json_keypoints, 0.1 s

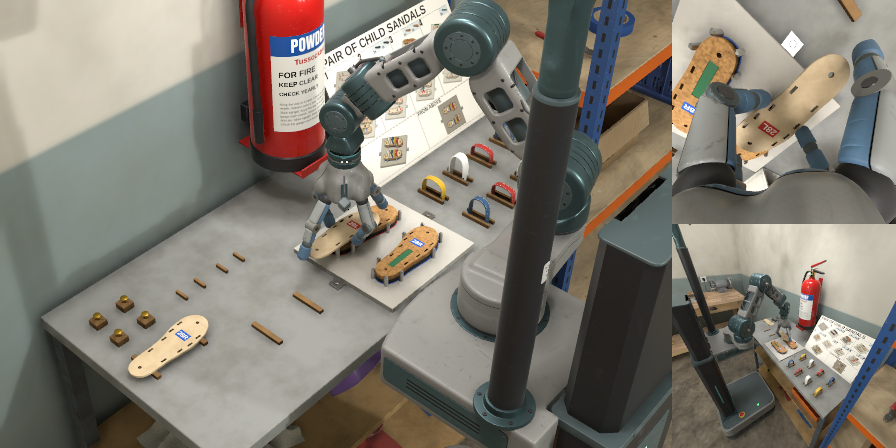R 445 -58 72, 0 0 -100, 100 -6 0, 51, tips 0 -34 157, 103 0 153, 0 35 157, -106 0 151. Base. Camera -504 1022 1263, 52 -58 -63, -74 -67 0
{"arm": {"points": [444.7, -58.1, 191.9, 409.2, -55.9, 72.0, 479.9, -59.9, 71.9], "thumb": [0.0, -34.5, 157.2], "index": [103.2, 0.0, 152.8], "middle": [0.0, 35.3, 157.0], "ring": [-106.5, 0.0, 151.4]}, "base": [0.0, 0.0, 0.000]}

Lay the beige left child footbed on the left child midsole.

{"arm": {"points": [455.3, -109.9, 187.8, 427.3, -108.6, 67.9, 483.2, -111.9, 67.8], "thumb": [0.0, -30.0, 156.0], "index": [102.1, 0.0, 154.0], "middle": [0.0, 28.2, 154.9], "ring": [-103.5, 0.0, 153.4]}}
